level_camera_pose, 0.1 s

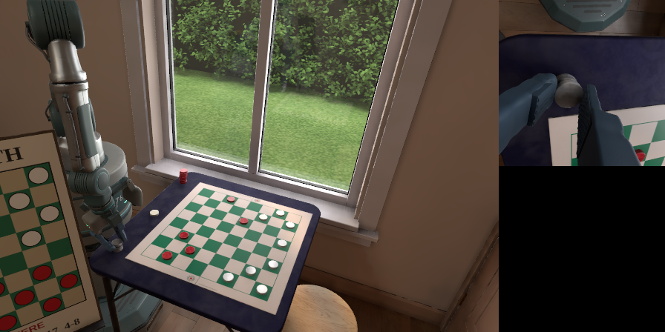R -348 740 789, 14 97 20, 58 -24 78, 29. Base. Camera 1484, 3 50 87, 100 -7 0
R413685447514597520558476578029 B500500500

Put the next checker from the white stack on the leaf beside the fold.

R413680447514597520558476578019
